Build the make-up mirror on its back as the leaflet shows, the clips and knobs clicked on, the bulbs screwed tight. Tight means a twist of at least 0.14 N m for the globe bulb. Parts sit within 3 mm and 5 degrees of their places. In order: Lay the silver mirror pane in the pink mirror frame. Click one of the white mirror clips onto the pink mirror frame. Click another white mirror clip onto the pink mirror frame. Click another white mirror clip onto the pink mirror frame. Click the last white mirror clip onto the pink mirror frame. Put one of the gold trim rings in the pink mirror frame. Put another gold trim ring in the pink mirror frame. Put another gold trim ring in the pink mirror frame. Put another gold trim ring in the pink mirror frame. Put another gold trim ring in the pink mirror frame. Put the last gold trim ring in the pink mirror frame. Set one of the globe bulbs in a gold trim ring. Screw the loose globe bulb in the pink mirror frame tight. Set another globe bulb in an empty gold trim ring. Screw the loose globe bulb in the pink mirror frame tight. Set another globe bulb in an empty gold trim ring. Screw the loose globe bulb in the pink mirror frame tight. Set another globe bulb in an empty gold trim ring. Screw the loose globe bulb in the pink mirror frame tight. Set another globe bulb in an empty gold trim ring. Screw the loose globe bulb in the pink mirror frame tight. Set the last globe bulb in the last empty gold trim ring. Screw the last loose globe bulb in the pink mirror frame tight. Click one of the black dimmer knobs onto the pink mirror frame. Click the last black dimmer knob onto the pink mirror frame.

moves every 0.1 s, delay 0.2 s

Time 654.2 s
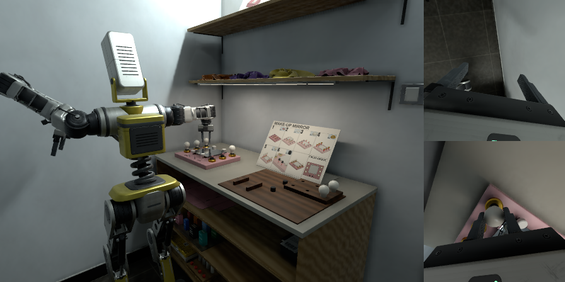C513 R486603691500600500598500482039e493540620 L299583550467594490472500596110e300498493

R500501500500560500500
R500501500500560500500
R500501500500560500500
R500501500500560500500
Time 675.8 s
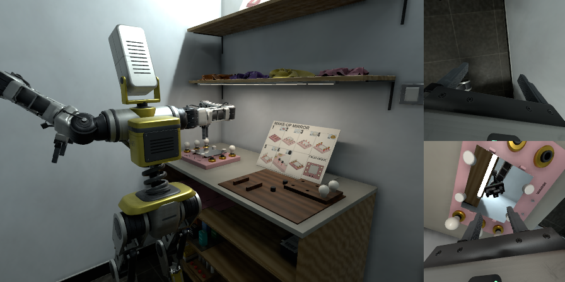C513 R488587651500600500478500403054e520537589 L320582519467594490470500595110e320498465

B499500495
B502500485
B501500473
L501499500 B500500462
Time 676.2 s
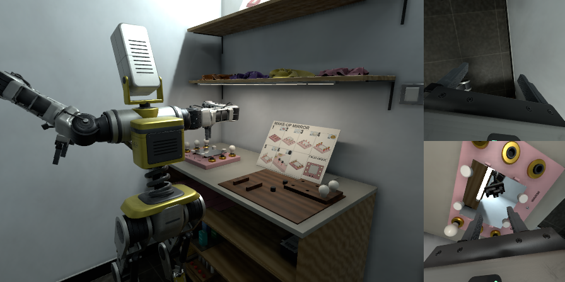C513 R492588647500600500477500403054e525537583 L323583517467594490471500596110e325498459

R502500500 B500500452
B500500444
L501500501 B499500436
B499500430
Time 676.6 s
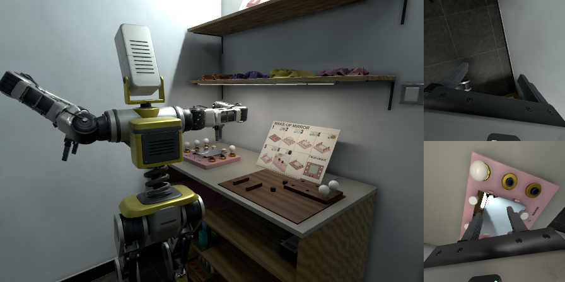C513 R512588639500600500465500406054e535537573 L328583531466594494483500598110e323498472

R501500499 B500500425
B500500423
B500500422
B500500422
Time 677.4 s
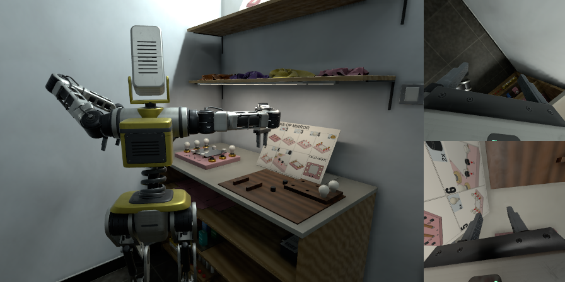C513 R573588592500600500428500431054e565537523 L361583575467594509527500596110e330498524

B500500451
R499500501 B500500461
L499500500 B500500472
B500500484
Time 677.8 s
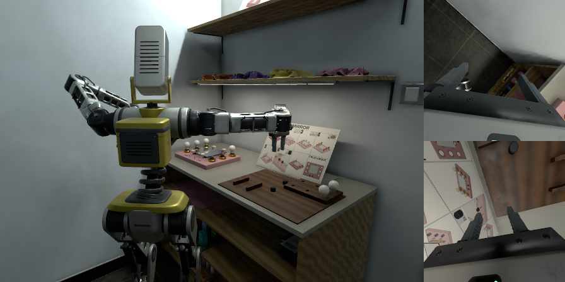C513 R590588568500600500417500444054e570537501 L377583587469594515543500590110e339498543

R499500501 L498500499
hold
hold
hold
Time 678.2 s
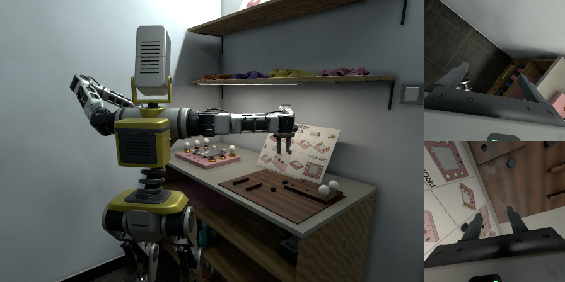C513 R593588562500600500415500447054e571537493 L381583589469594516546500589110e343498548

R501497497500497500500
R503494492500492500500
R507496481500481500500
R510500470500470500500
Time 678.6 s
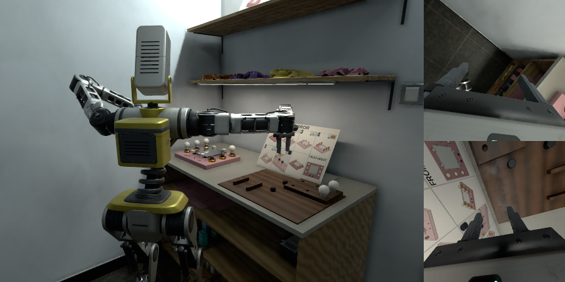C513 R593587562500600500417500445054e571537493 L381583589470594516546500589110e342498548

R513503461500461500500
R514505456500456500500
R515506455500454500500
R515507455500454500500
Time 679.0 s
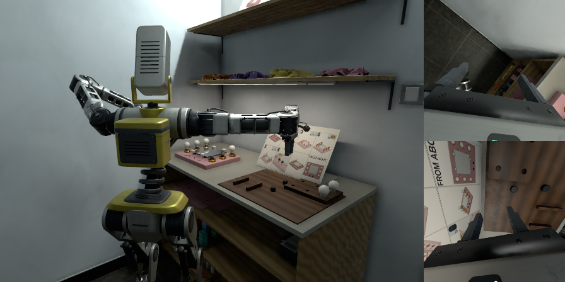C513 R598587548500600500452501412054e571536483 L381583589470594516546500589110e342498548

R515507455500454500500e493497468
R515508455499454500504e491499470
R514508455499454500500e491499473
R514508455500454500500e490498474
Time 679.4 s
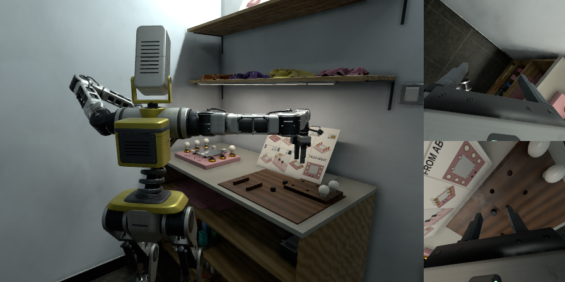C513 R604590528500600501518500402054e569535467 L381583589470594516546500589110e342498548

R515508455500454500500e489499475
R515509455500454500500
R515510456500454500500
R514510458500456500500
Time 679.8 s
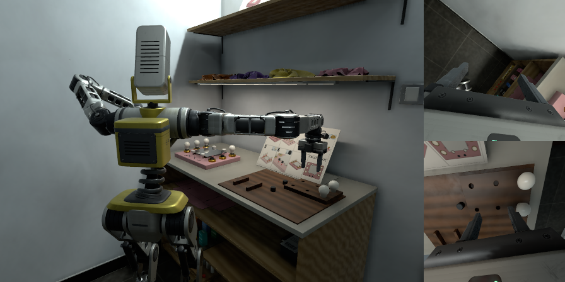C513 R611594509500600500576500435058e564534455 L381582589470594516546500589110e342498548

R511509466500464500500
R508509475499474500500e496505493
R505508487499486500500e498506497
R502506496e500502500
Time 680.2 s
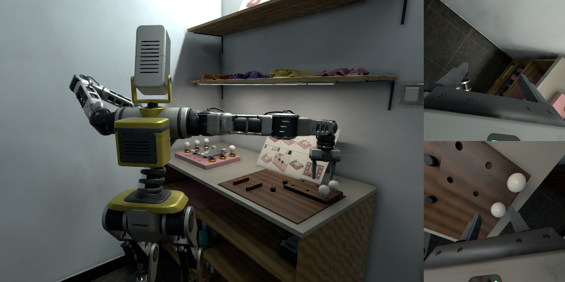C513 R616598492500600500599500488058e560533448 L381583589470594516546500589110e342498548

R500503500
hold
hold
R500505500500500500496
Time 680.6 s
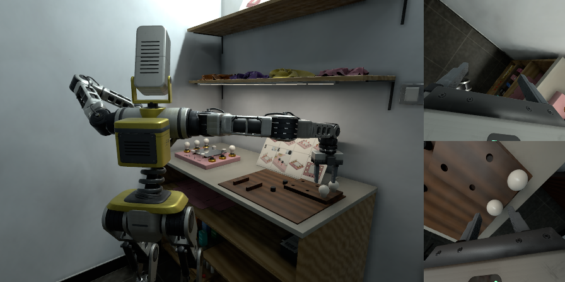C513 R617600490500600500600500496058e560535448 L381583589470594516546500589110e342498548

R500512500
R500518500500500500497
R500522500
R500519499
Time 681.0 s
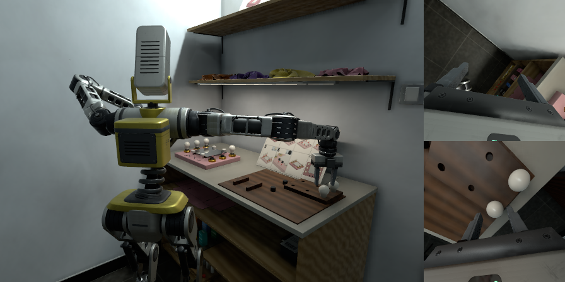C513 R617604490500600500600500496051e560535448 L381583589470594516546500589110e342498548

R500514499
R500507500
hold
R500500500
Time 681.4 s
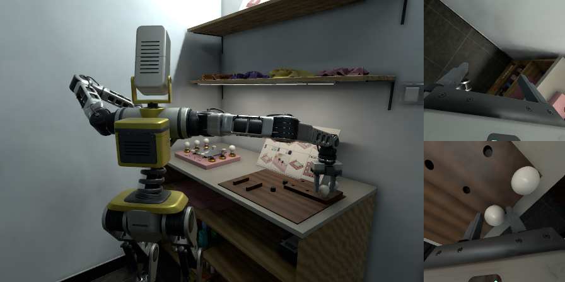C513 R617611490500600500600500496051e561536449 L381583589470594516546500589110e342498548

R500500500500500500496
hold
R500500500500500500496
hold
R500500500500500500496
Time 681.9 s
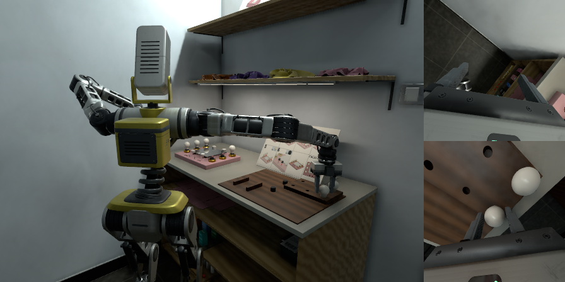C513 R617611490500600500600500496047e561536450 L381583589470594516546500589110e342498548

hold
R500500500500500500496
hold
R500500500500500500496
hold
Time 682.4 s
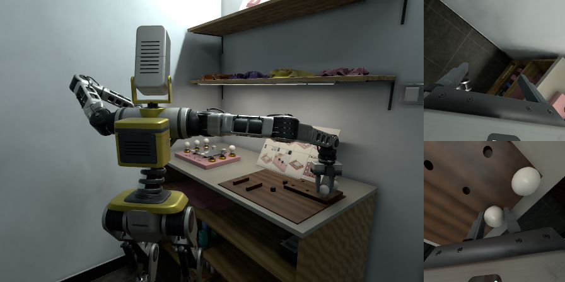C513 R617611490500600500600500496040e561536450 L381583589470594516546500589110e342498548

hold
R500494500
R500488501500499500500
R496486504500497500500
R491488511500493500500
R483490522500485500500e499502498
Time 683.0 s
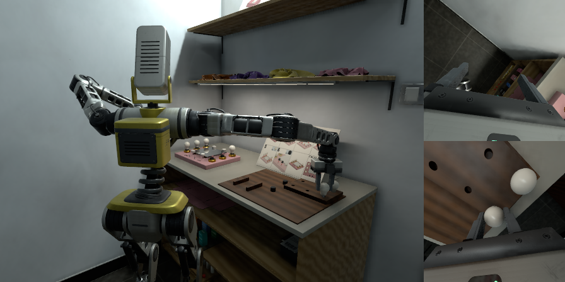C513 R617608490500600500600500497040e561535449 L381583589470594516546500589110e342498548

R476492532500479500500e501500502
R471492538500475500500e504499506
R468493542500472500500e505501508
R468494543500471500500
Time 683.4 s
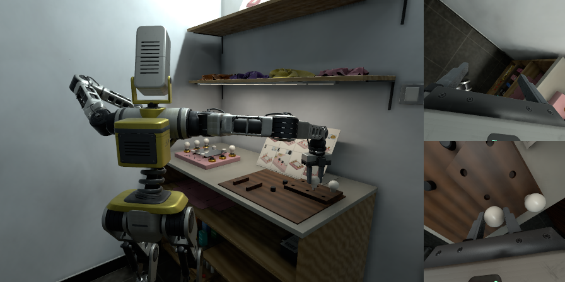C513 R609604501500600500598500521040e560535449 L381583589469594516546500589110e342498548

R468495543500471501500
R467494543500472501500
R467494543500472501500
R467495542500471500500
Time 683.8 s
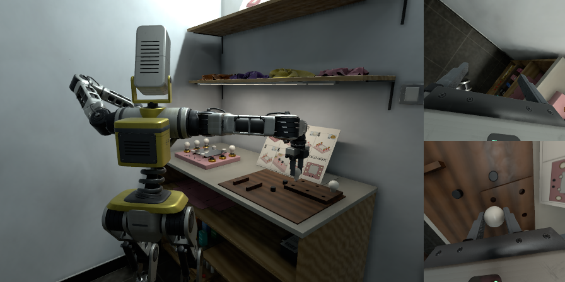C513 R594601519500600500579500561040e563535454 L381583589470594516546500589110e342498548

R467495543501471500500
R468495543500472501500
R468495543500472501500
R467496543500472500500
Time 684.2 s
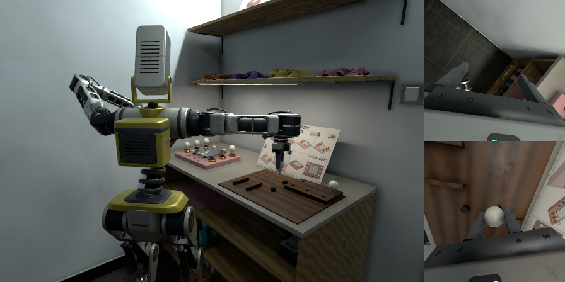C513 R580599538501600500546500589040e568535465 L381583589470594516546500589110e342498548

R467495542500472500500
R468495543501471500500
R468496543501471500500
R468496543500472500500
